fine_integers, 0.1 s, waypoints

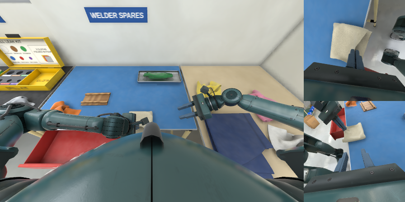R 370 -144 910, 1 82 -57, 100 -1 1, 41. L 326 78 846, 40 -21 -89, -91 0 -41, 2. Base. Head 0 52. Camera 105 0 1336, 62 0 -78, 0 -100 0
37016,-14403,91025,-16439,-16389,-8755,4081,32569,7751,84631,-20217,21102,-6628,183,0,0,0,-4,8994

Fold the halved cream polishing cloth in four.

37004,-14473,91032,-16439,-16391,-8754,4081,33138,7757,86076,-20836,21548,-5886,89,1,-8,10,-1,8988
